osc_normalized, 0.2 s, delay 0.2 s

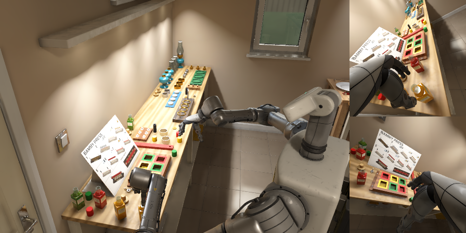R 626 -253 1149, 0 0 -100, 100 0 0, 104, tips 9 -10 133, 25 112 135, 7 113 135, -11 113 131. L 663 98 996, 0 0 -100, -77 64 0, 63, tips 12 -12 134, 26 -92 136, 6 -91 135, -11 -43 71. Base. Camera 15 773 1915, 50 -72 -48, -82 -57 0

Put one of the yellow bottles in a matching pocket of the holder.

[0.000, 0.000, 0.000, 0.000, 0.000, 0.000, -1.00, 0.000, 0.000, 0.000, 0.000, 0.000, 0.000, 0.000, 0.000, 0.000, 0.000, 0.000, 0.000, 0.001, 0.002, -0.002, 0.000, 0.000, 0.000, -0.25, 0.000, 0.000, 0.000, 0.000, 0.000, 0.000, 0.000, 0.000, 0.000, 0.000, 0.000, 0.000, 0.000, 0.000, 0.000]
